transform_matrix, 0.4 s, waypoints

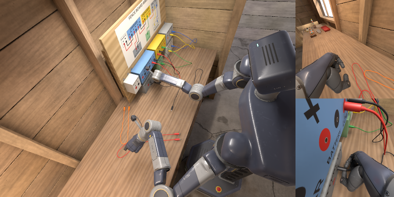R 697 -289 41, 50 19 -85, -12 -95 -29, 3, tips 17 34 106, 18 60 107, 7 44 70, -10 41 62, -22 40 57. L 555 280 179, 42 -13 -90, -29 -96 0, 11, tips 17 -29 107, 17 -65 108, 6 -43 74, -10 -41 66, -22 -39 59. Base. Camera 203 448 1047, 37 -46 -81, -89 -43 -16
right matrix: 0.861 -0.119 0.495 0.697 -0.243 -0.951 0.194 -0.289 0.448 -0.287 -0.847 0.041; gripper: 0.003; thumb: 0.017 0.034 0.106; index: 0.018 0.060 0.107; middle: 0.007 0.044 0.070; ring: -0.010 0.041 0.062; little: -0.022 0.040 0.057
left matrix: 0.860 -0.290 0.421 0.555 -0.260 -0.957 -0.129 0.280 0.440 0.002 -0.898 0.179; gripper: 0.011; thumb: 0.017 -0.029 0.107; index: 0.017 -0.065 0.108; middle: 0.006 -0.043 0.074; ring: -0.010 -0.041 0.066; little: -0.022 -0.039 0.059
base: 0.000 0.000 0.000

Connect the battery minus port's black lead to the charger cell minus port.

right matrix: 0.860 -0.122 0.496 0.696 -0.246 -0.950 0.193 -0.289 0.447 -0.288 -0.847 0.041; gripper: 0.011; thumb: 0.017 0.029 0.106; index: 0.018 0.065 0.107; middle: 0.007 0.044 0.075; ring: -0.010 0.041 0.064; little: -0.022 0.040 0.058
left matrix: 0.859 -0.290 0.421 0.554 -0.260 -0.957 -0.128 0.280 0.440 0.001 -0.898 0.179; gripper: 0.010; index: 0.017 -0.066 0.108; middle: 0.006 -0.043 0.073; little: -0.021 -0.040 0.058
